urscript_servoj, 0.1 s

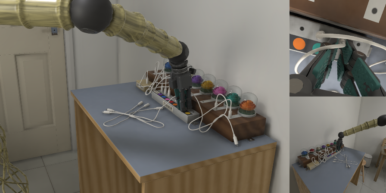R joints 93 30 63 76 -88 -56 35, 925 -164 57, 19 4 -98, 21 -98 0, 11. Torso joints 718. Base. Camera 460 -1414 591, 22 91 -35, 97 -23 1
servoj([1.6225, 0.5212, 1.0993, 1.3304, -1.5358, -0.9849, 0.6158])
rq_move(231)
set_torso([0.718])
set_base([0.000, 0.000, 0.0000])

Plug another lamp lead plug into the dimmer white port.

servoj([1.6279, 0.5133, 1.0975, 1.3186, -1.5116, -1.0106, 0.6013])
rq_move(255)
set_base([0.000, 0.000, -0.0002])
